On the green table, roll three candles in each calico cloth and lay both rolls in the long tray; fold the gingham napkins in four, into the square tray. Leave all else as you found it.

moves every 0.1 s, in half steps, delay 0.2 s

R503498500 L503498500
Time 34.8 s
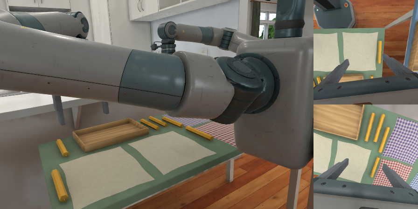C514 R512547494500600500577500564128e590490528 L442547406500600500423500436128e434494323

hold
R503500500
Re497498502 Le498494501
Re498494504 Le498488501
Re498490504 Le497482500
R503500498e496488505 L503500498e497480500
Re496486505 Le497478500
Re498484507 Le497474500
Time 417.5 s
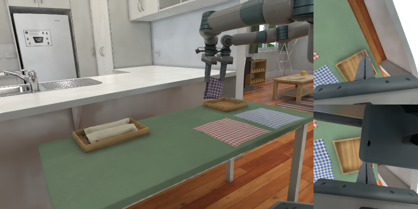C514 R610558620493598516470483594002e698484591 L583556612493598518470481593002e569472518

R512504546508476501500 L521504522510476500500
R509506538508478501500 L516506518508478501500
R507508532507482502500 L516508515507482502500
R506510528507484502500 L514508512507484502500
R505508524505486504500 L513508510505486504500
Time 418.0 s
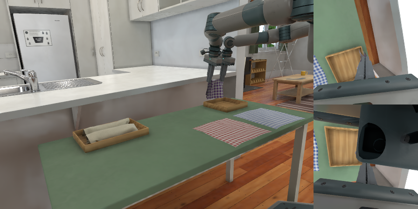C514 R613559630489597520454477586002e702485592 L587558617488597522455475585002e575473521

R505508516504488502500 L509506508504488502500
R503506510504490502500 L506506505504490502500
R502502506 L503502500
hold
R499498498500500500500 L499498496500500500500
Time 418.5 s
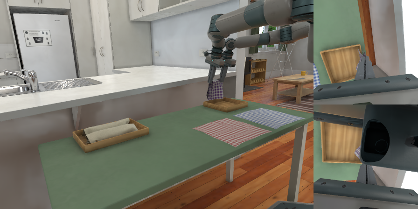C514 R614561634486596522448474581002e704486592 L589560620485596524448471581002e579475522

hold
hold
hold
R500496497
hold
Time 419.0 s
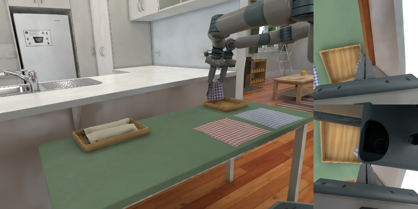C514 R613562634486597522448474581002e704486592 L589560620485596524448472581002e579475522

R499494496 L500496493
hold
L498496494
R499496496
hold
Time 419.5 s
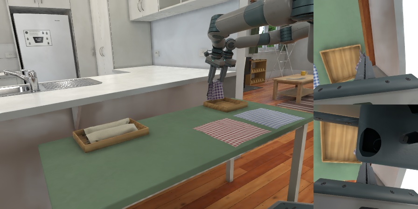C514 R613561634486597522448474581002e704486592 L589560619485596524448472581002e578475522

hold
hold
hold
hold
R502498493 L503498490
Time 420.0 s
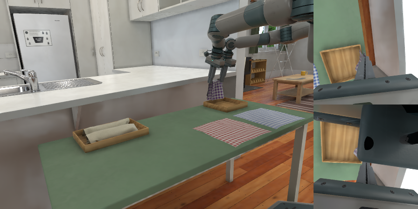C514 R613561634486597522448474581002e704486592 L589560619485596524448472581002e578475522

R504498489 L506500485
R508498484 L510502477
R512498479501500502500 L512502473499500498500
R512498479 L512504473e492500499
R510500480503500500500e511498502 L510506477e499500498
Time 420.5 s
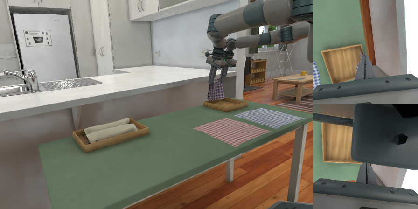C514 R614561632486596522448474581002e706486592 L590560617485596524448472581002e576474521

R506506485503500500500 L510512483
R503512490 L506518488
R502524493503500500500 L503526490501500502500
R502528493 L502526493
R504526492504500502500 L504524492504500502500
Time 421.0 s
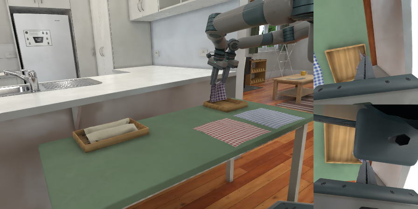C514 R616563629485596524448472581002e708486592 L592563614485596523448472581002e575474521

R506522488 L506522488
R508520484502498503500 L507520482504500502500
R510516480502500503500 L509518478
R513516478504500502500 L512516476504500502500
R515514474504500502500 L515514474504500502500
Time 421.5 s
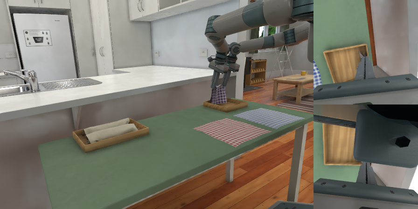C514 R617568628484595525449470580002e710489592 L593568612484595525449470580002e574476520

R517514470504500502500 L517514470504500502500
R518514467505500504500 L518514467504500502500e489498496
R519516466505500504500 L519516466505500504500
R521518464505500504500 L521516464505500504500
R521522464505500504500e525514496 L521522464505500504500
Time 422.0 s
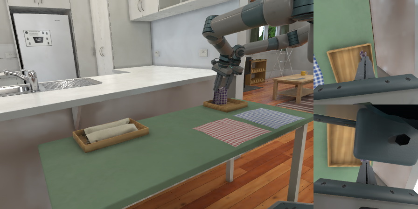C514 R621572622481594529450466579002e716493591 L597572607482594529449466579002e570476519

R522528466505500504500 L521526464505500504500
R521532464508500504500 L521532464507500502500
R521536464508500504500 L521536464508500504500
R521540464508500504500 L521540464508500504500
R521540464506498505500 L521542464506500505500
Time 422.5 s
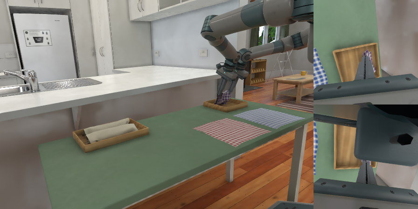C514 R625578615479592533451461578002e722497590 L601578600479592533450461578002e568478518

R521542464506498505500 L520542463506500505500
R522542463506500505500 L522542463506500505500
R522544463507500502500 L523544460507500502500
R522544463507500502500 L524544462507500502500e509534498
R519540466505500504500 L519540466e510528500
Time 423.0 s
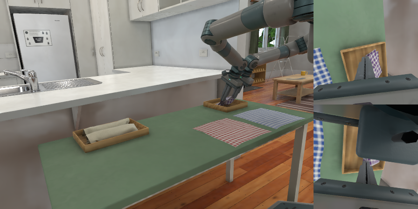C514 R630587608476590537452456576002e727503588 L606587593476590537452456576002e569483517

R517534470 L517534470504500502500
R514524475 L514524475
R510516480 L511516482
R508510487 L506510485
R506506491 L504506489
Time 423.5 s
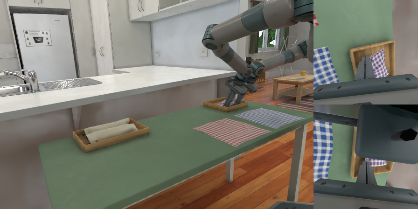C514 R633594603474588539452453575002e730508586 L609594588475589539452453575002e570487517

hold
L501500494
hold
hold
hold
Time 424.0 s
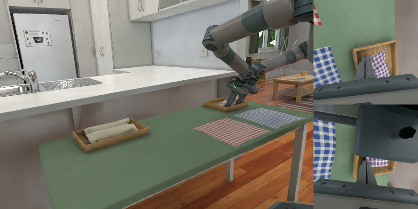C514 R634595602474588539452453575002e731509585 L610595586475589539452453575002e570489517

L499498498
hold
R499500498
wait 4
R496492501 L497492502
R494484505 L495486506
R490472513500500497500 L490474513
